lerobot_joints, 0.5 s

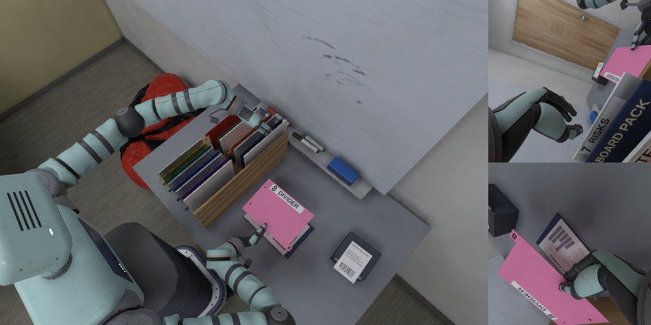R joints 66 54 -103 122 19 -95 -38, 483 -187 858, 99 3 11, 11 -5 -99, 0, tips 14 34 104, 18 42 105, 6 43 105. L joints 83 30 -54 49 132 -58 -62, 682 10 1035, 40 -32 -86, 1 94 -34, 15, tips 13 -25 104, 18 -53 105, 3 -53 105. Torso joints 251. Base. Camera 308 -381 1872, 26 37 -89, 73 -68 -8
{"right_j1.pos": 66.0, "right_j2.pos": 53.6, "right_j3.pos": -102.7, "right_j4.pos": 121.7, "right_j5.pos": 18.8, "right_j6.pos": -95.3, "right_j7.pos": -37.7, "right_grip.pos": 0, "right_thumb_x.pos": 13.6, "right_thumb_y.pos": 33.6, "right_thumb_z.pos": 104.0, "right_index_x.pos": 18.0, "right_index_y.pos": 41.6, "right_index_z.pos": 105.3, "right_middle_x.pos": 5.6, "right_middle_y.pos": 42.6, "right_middle_z.pos": 104.9, "left_j1.pos": 83.0, "left_j2.pos": 30.5, "left_j3.pos": -54.0, "left_j4.pos": 48.8, "left_j5.pos": 132.4, "left_j6.pos": -58.0, "left_j7.pos": -62.4, "left_grip.pos": 19, "left_thumb_x.pos": 12.7, "left_thumb_y.pos": -25.2, "left_thumb_z.pos": 104.2, "left_index_x.pos": 17.8, "left_index_y.pos": -53.2, "left_index_z.pos": 104.7, "left_middle_x.pos": 3.2, "left_middle_y.pos": -52.7, "left_middle_z.pos": 104.8, "t1.pos": 251.2, "forward.pos": 0.0, "left.pos": 0.0, "turn_left.pos": 0.0}

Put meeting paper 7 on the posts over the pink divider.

{"right_j1.pos": 65.1, "right_j2.pos": 52.6, "right_j3.pos": -103.3, "right_j4.pos": 119.7, "right_j5.pos": 17.4, "right_j6.pos": -94.1, "right_j7.pos": -37.4, "right_grip.pos": 0, "right_thumb_x.pos": 19.2, "right_thumb_y.pos": 63.6, "right_thumb_z.pos": 86.9, "right_index_x.pos": 14.9, "right_index_y.pos": 20.5, "right_index_z.pos": 93.3, "right_middle_x.pos": 4.0, "right_middle_y.pos": 31.7, "right_middle_z.pos": 98.8, "left_j1.pos": 83.0, "left_j2.pos": 30.4, "left_j3.pos": -54.2, "left_j4.pos": 48.7, "left_j5.pos": 132.1, "left_j6.pos": -57.8, "left_j7.pos": -62.4, "left_grip.pos": 19, "left_thumb_x.pos": 12.8, "left_thumb_y.pos": -24.5, "left_thumb_z.pos": 104.2, "left_index_x.pos": 17.9, "left_index_y.pos": -53.3, "left_index_z.pos": 104.7, "left_middle_x.pos": 3.2, "left_middle_y.pos": -52.8, "left_middle_z.pos": 104.8, "t1.pos": 251.6, "forward.pos": 0.0, "left.pos": 0.0, "turn_left.pos": 0.0}
